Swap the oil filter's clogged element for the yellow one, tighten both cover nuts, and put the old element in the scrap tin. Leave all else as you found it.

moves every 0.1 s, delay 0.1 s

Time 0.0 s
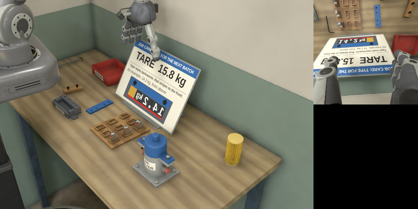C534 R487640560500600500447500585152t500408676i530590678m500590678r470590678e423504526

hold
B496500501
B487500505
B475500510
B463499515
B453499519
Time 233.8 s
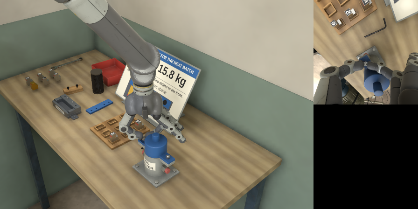C534 R489678470500600500599500515006t500484658i530619662m500513660r470619662e426537446

R499500499500450500500i500505496
R499500500500449500500t500505500i500508493m500496501r500504496
R499500500500449500500
R499500500500456500500m500495500r500504496e501506484
R500500500500494500500t500501499m500498498r500502498
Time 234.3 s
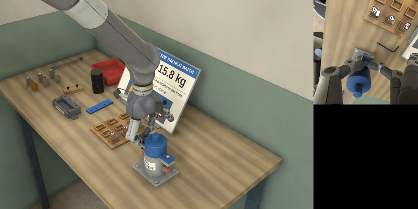C534 R489678470500600500546500589006t500484659i530621660m500514661r470623658e426539438

R501501500500533500500t500503497i500501499m500495496r500498502
R501501501500549500500i500499501r500494505
R501500500500551500500i500497503m500493497r500493506
R501500500500551500500t500504498i500496503r500492506
R501500500500547500500t500503498m500494497r500495504e499496514
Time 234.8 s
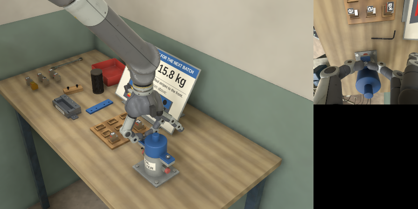C534 R489678470500600500591500542006t500484658i530619662m500513660r470618662e426538442

R501500499500529500500t500501499i500501499m500498499r500501499
R500500499500506500500t500499500i500503498m500501500r500505496
R500500500499479500500t500498500m500503500
R499500500500458500500t500497500m500504500
R499500500500450500500
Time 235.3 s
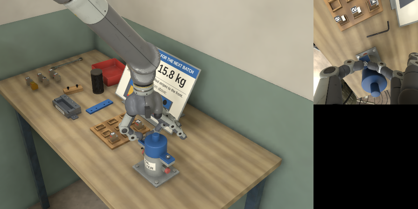C534 R489678470500600500595500531008t500483658i530620662m500514660r470620661e426538445

R499500500500449500500t500505500i500505495m500495500r500505496
R499500500500449500500m500495500e501506481
R499500500500456500500t500506500m500495500
R500500500500493500500t500501499i500502498m500498499
R501501501500532500500t500502497i500497503m500494496r500497503
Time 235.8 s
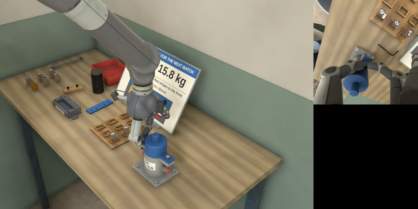C534 R489678470500600500539500592005t500485659i530624657m500514661r470624657e426540436

R501501501500549500500t500504496i500493506m500491494r500493506
R501500500500551500500t500506496i500493506m500491495
R501500500500551500500i500492506m500491495r500492506e499496514
R501500500500547500500i500492506r500492506
R501500499500529500500i500492506r500492506
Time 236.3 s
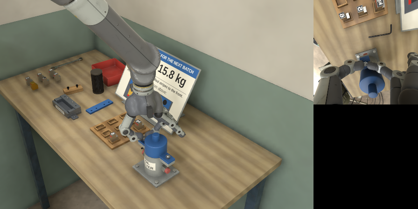C534 R489678470500600500597500525006t500484658i530616664m500513660r470616664e426538443

Ri500492505r500492505
R500500500500501499500i500492505r500492505
Ri500492505r500493504
Ri500492505r500492504
Rt500505497i500495503m500493496r500496502
